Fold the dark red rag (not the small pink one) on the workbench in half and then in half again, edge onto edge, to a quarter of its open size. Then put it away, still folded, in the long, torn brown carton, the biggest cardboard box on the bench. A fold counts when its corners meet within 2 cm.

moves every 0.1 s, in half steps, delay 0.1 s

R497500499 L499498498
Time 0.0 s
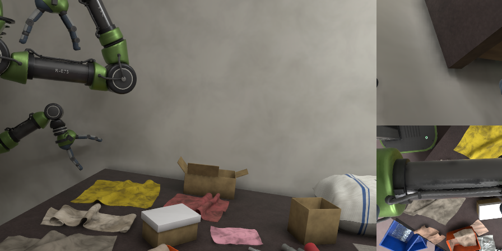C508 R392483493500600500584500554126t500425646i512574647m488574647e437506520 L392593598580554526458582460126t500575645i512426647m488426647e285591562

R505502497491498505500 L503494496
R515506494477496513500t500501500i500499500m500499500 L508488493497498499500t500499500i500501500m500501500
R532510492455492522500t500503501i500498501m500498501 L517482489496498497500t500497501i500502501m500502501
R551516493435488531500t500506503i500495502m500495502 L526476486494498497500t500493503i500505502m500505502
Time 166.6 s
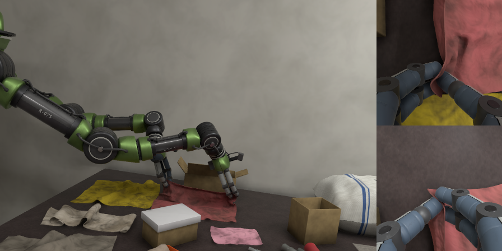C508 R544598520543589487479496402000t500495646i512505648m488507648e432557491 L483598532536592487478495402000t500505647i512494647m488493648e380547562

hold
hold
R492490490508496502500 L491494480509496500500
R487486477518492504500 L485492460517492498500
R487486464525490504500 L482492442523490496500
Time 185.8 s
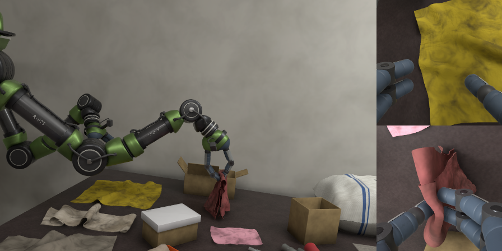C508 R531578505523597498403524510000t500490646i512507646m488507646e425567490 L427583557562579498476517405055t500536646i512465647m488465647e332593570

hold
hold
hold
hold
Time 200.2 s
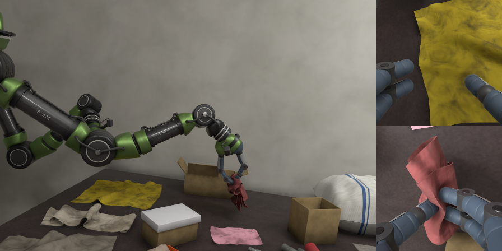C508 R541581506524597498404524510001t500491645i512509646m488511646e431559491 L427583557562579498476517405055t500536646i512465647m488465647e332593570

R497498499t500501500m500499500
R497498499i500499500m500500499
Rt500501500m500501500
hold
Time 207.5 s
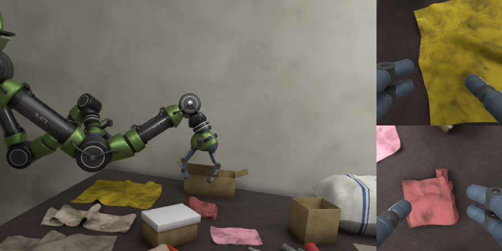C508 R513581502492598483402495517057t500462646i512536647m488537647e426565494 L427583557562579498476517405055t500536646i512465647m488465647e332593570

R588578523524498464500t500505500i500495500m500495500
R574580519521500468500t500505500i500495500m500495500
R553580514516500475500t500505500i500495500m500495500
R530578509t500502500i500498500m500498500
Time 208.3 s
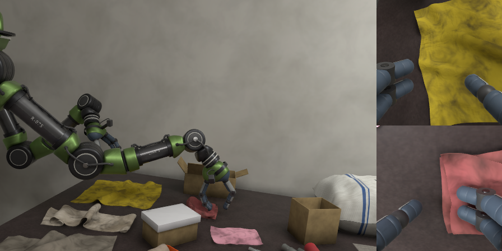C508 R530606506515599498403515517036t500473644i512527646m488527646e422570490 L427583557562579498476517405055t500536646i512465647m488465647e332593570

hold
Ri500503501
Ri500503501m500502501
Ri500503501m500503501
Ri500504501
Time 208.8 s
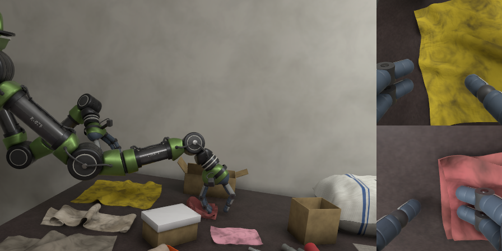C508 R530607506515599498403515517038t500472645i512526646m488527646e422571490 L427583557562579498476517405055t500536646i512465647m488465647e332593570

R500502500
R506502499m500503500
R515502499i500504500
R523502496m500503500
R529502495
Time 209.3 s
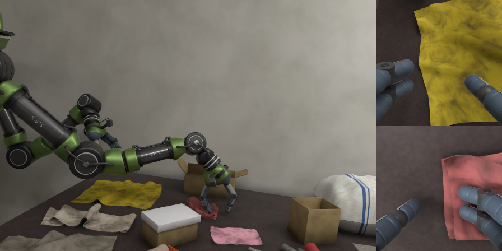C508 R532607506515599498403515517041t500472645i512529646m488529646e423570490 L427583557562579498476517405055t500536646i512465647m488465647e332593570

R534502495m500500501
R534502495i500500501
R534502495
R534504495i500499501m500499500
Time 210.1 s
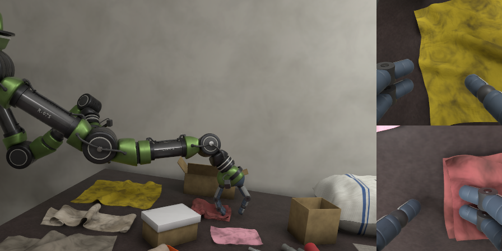C508 R543607504515599498403515517040t500472645i512529647m488529647e432557490 L427583557562579498476517405055t500536646i512465647m488465647e332593570

R516502496m500499500
hold
hold
Ri500499500
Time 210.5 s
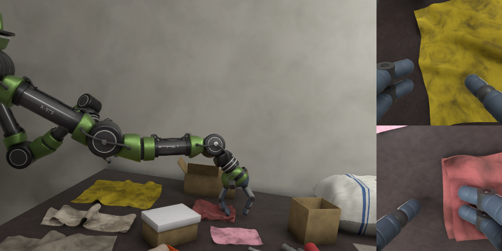C508 R546607504515599498403515517040t500472645i512528646m488528647e436552490 L427583557562579498476517405055t500536646i512465647m488465647e332593570

hold
R497498499i500499501
R497480499
R495456498t500498500i500501501m500501500
R486434496496500502500i500502500
R472422495495500507500t500496500i500504499m500504500
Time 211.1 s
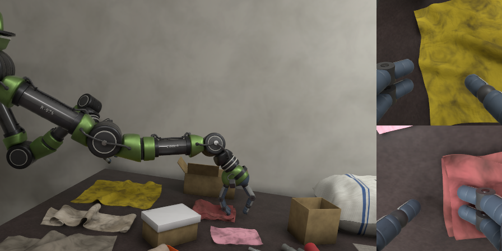C508 R546605503515599498403515517039t500471645i512528647m488528647e436552490 L427583557562579498476517405055t500536646i512465647m488465647e332593570

R446414489487500518500t500495500i500506499m500505500
R422412483481500528500t500496500i500504500
R406408479476502536500t500493500i500507500m500508500
R404412480475502537500m500506500
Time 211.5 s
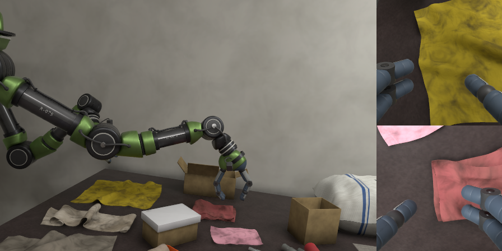C508 R539592502507599492402508517049t500467645i512532646m488532647e434554491 L427583557562579498476517405055t500536646i512465647m488465647e332593570

R431436486481502528500
R459464493
hold
Ri500501500
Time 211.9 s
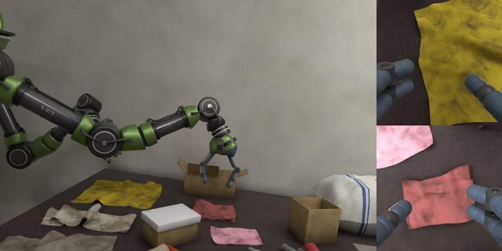C508 R526581499490598482402493518059t500461645i512537647m488537647e435553493 L427583557562579498476517405055t500536646i512465647m488465647e332593570

hold
hold
R504504500505514497500t500502500i500498500m500498500
R511512499511528494500t500506500i500495500m500495500
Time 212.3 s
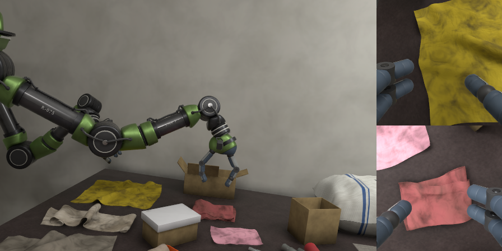C508 R526581499489598482402492518059t500461645i512538647m488538647e435552493 L427583557562579498476517405055t500536646i512465647m488465647e332593570

R514518497516538491500t500503500i500498500m500498500
R514520497518542490500t500509499i500493499m500493499
R514520497518542490500t500502500i500498500m500498500
R514520497516544491500t500507499i500494499m500494499
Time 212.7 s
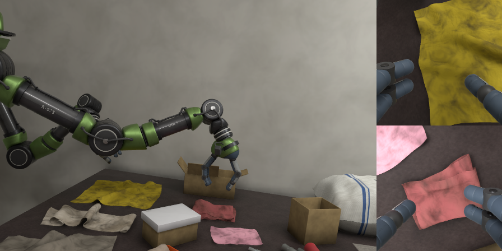C508 R528584499491599492408494538048t500468645i512533646m488533646e436551492 L427583557562579498476517405055t500536646i512465647m488465647e332593570

R514520497516544491500t500501500i500499500m500499500
R515518499516544491500t500506500i500496500m500496500
R515518499518544490500t500500501i500500501m500500501
R514518497518544490500t500505500i500496500m500496500
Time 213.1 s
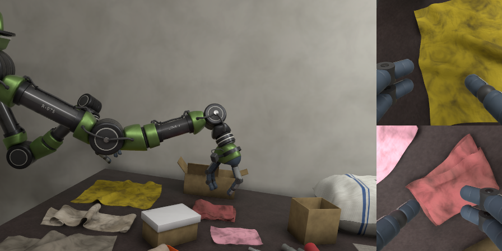C508 R532588499495600503420494559041t500472645i512530646m488530646e437550491 L427583557562579498476517405055t500536646i512465647m488465647e332593570

R512520498518542490500t500501500i500499500m500499500
R512522498516542491500t500506499i500495499m500495499
R513522499516542491500t500500501i500497500m500497500
R515524499516544491500t500503500i500498500m500498500
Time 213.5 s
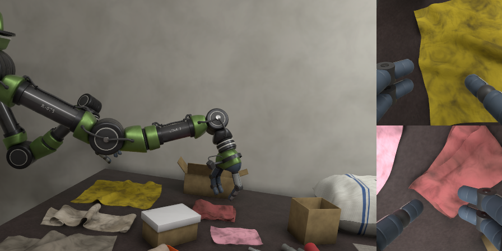C508 R534592498503599513437491577035t500475645i512527646m488527646e437549489 L427583557562579498476517405055t500536646i512465647m488465647e332593570

R514528497516544491500t500507498i500494499m500494499
R516534496513544491500t500501500i500500501m500500501
R516540496510544490500t500503499i500497500m500497500
R516540496509544491500t500496502i500500501m500500501
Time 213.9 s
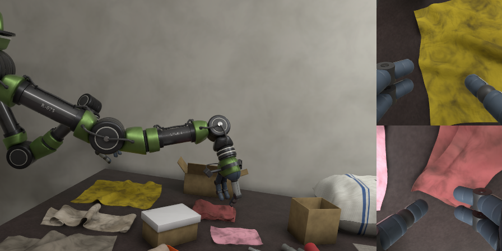C508 R538597498512597520458487590028t500479644i512524646m488524646e438548488 L427583557562579498476517405055t500536646i512465647m488465647e332593570

R510530497505532493500
hold
R500502500t500499500
R498498501500500500500
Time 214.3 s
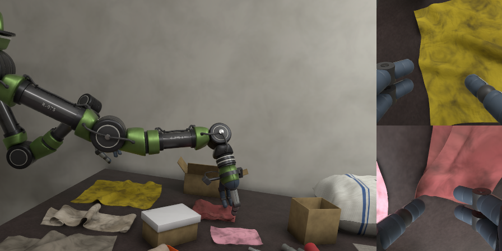C508 R540602497520596520473486595031t500476646i512523647m488523647e439547488 L427583557562579498476517405055t500536646i512465647m488465647e332593570

hold
hold
hold
R496504500
R497514499497500499500
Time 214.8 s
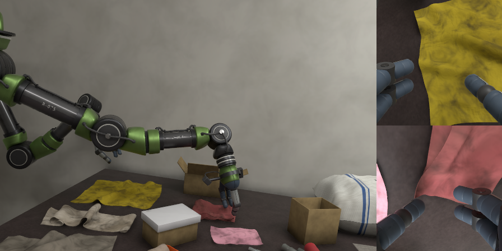C508 R540602497519596520473486595030t500476645i512523647m488523647e439546488 L427583557562579498476517405055t500536646i512465647m488465647e332593570

R497520499
R499520498
R499516498497500499500
R498516496
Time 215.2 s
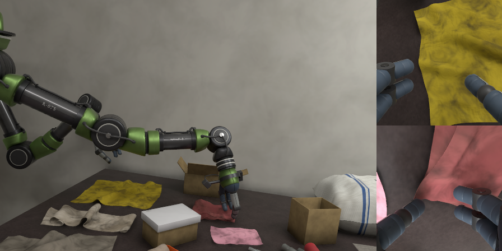C508 R540605497519596519473487595030t500476645i512523647m488523647e439546489 L427583557562579498476517405055t500536646i512465647m488465647e332593570

R498514496
R498514496499500498500
R498508496
hold
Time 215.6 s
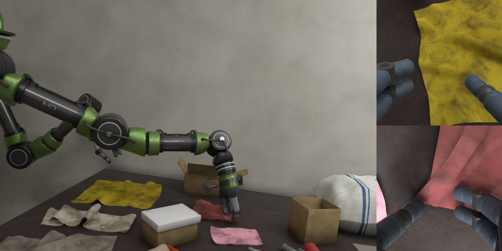C508 R541608497519596518473488595030t500476645i512523647m488523647e440545489 L427583557562579498476517405055t500536646i512465647m488465647e332593570

hold
R496502502
Rt500504499i500496499m500496499
R496502505503500501500t500510497i500491498m500491498
R494500506t500517493i500486495m500486495
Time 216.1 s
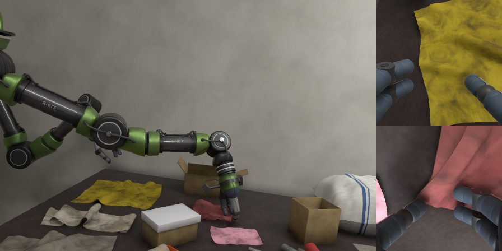C508 R541608497520596518473488596026t500479645i512522646m488522646e440545489 L427583557562579498476517405055t500536646i512465647m488465647e332593570

R494500506t500520492i500483494m500483494
R494498506503500501500t500516493i500485495m500486495
Rt500509497m500491498
R496496505503500501500t500503500i500494499m500497500
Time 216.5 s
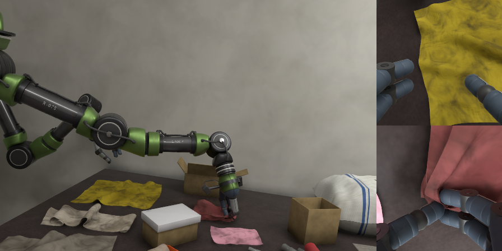C508 R540609498520596519473486595000t500497638i512509642m488506641e440545489 L427583557562579498476517405055t500536646i512465647m488465647e332593570

Rt500500502i500497500m500500501
Rt500497503i500499501m500503502
Rt500495504i500500502m500504503
Rt500495504i500501502
Rt500495503i500502502m500503502
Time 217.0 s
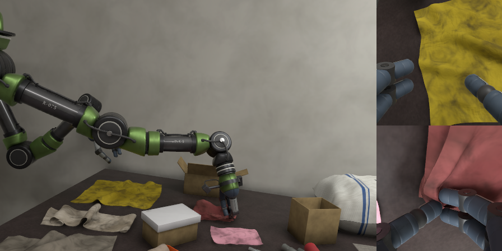C508 R540609498519596520473485595000t500493642i512508644m488508644e440544489 L427583557562579498476517405055t500536646i512465647m488465647e332593570

R496498500
Rt500498501
Rt500498501i500503501m500501501
Rm500502501
R496494502t500498501
R496486502t500496501i500505501m500503500
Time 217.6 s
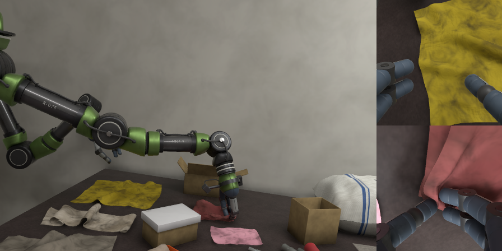C508 R540609498519596520473485595004t500489644i512509645m488511646e440545489 L427583557562579498476517405055t500536646i512465647m488465647e332593570

R496476502t500492501i500509501m500507500
R498468501t500492500i500509501m500508500
R502462499t500492501i500508501m500508501
R505460497t500493500i500507500m500507500
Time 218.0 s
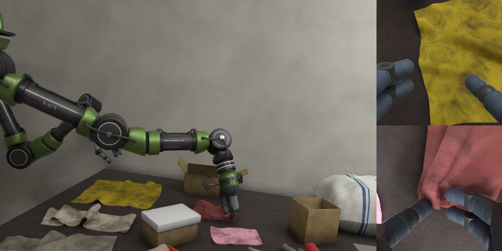C508 R540606498519596520473485595016t500483645i512516646m488516646e439545489 L427583557562579498476517405055t500536646i512465647m488465647e332593570

R507464496i500505500m500505500
R504476498i500503500m500503500
hold
hold
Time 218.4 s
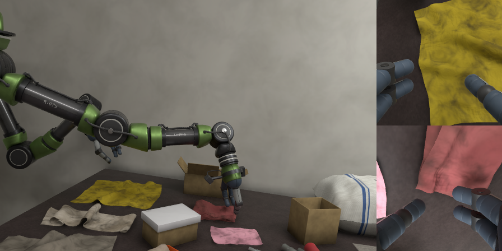C508 R542601498519596520473485595030t500476645i512523646m488523646e441542489 L427583557562579498476517405055t500536646i512465647m488465647e332593570

hold
R492486498495486503500t500498500i500502500m500502500
R486476496489472506500t500496500i500504500m500504500
R482466496484460509500t500497500
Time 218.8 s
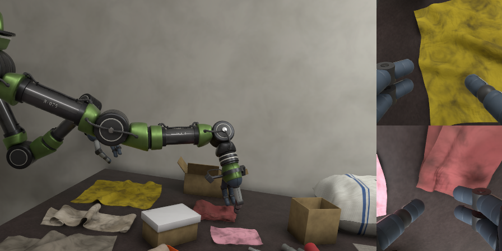C508 R542600498518596520470486594032t500475645i512524646m488524646e441542489 L427583557562579498476517405055t500536646i512465647m488465647e332593570

R480464497482458510500t500496500i500504500m500504500
R480466497482458510500
R480466497483458511500t500496500i500504500m500504500
R478468498485458510500
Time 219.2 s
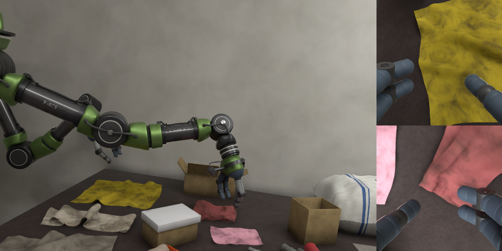C508 R539594497508599513449493585040t500471645i512528646m488528647e440544489 L427583557562579498476517405055t500536646i512465647m488465647e332593570

R478468501485456510500t500497500i500504500m500504500
R476472502484456509500
R474472503484456509500t500497500i500503500m500503500
R472476504486456508500
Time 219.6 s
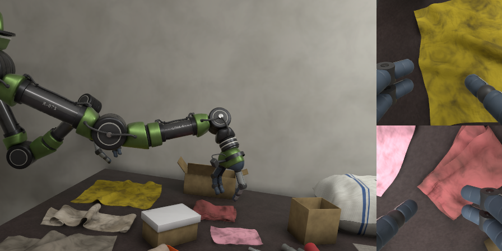C508 R535590497499600505429496570047t500468645i512532646m488532647e439546490 L427583557562579498476517405055t500536646i512465647m488465647e332593570

R471476505487456509500t500497500i500503500m500503500
R469478506487456509500
R468478504487456509500t500497500i500504500m500503500
R467478507486456508500i500503500
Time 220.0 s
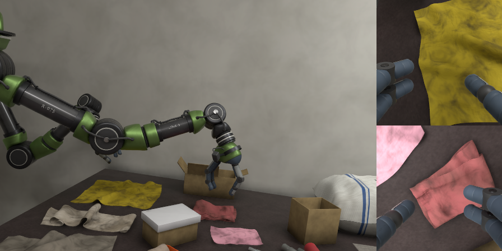C508 R530586498493600496414496550052t500465645i512534646m488534646e437550491 L427583557562579498476517405055t500536646i512465647m488465647e332593570

R467480507486456508500t500496500i500503500m500504500
R465480508486456508500i500502500m500503500
R469480506489458508500
R477486504492470507500
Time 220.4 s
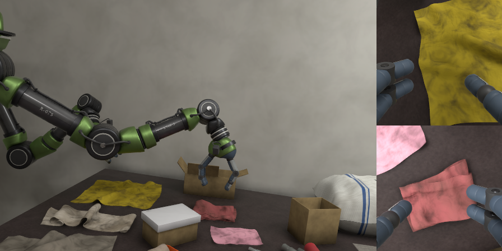C508 R525583499491599486404495527059t500461645i512537646m488537646e434554492 L427583557562579498476517405055t500536646i512465647m488465647e332593570

hold
hold
hold
hold
R488534525512496493500t500505500i500495500m500495500
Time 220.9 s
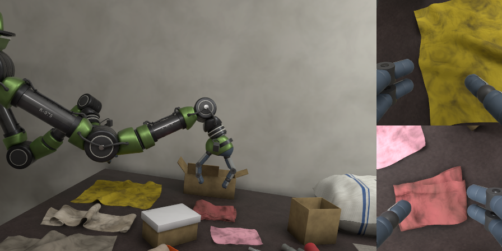C508 R523582499490598483402493517060t500461645i512537646m488538646e433556492 L427583557562579498476517405055t500536646i512465647m488465647e332593570

R479570546526492488500t500509500
R474600553531490485500t500505500m500495500
R478600544527492487500t500505500i500495500m500495500
R485594527518494492500t500504500i500495500m500495500
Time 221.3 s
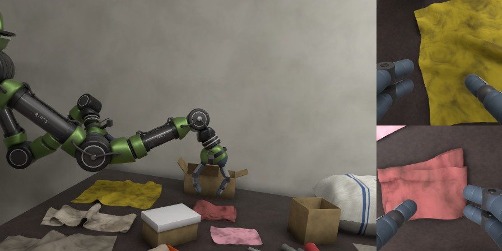C508 R521593506497600495401497512049t500467645i512533646m488533646e427564491 L427583557562579498476517405055t500536646i512465647m488465647e332593570

R492582514t500501500i500499500m500499500
R496564505t500506499i500496499m500496499
R498544501t500501500i500498500m500498500
R498522501t500505499i500496499m500496499
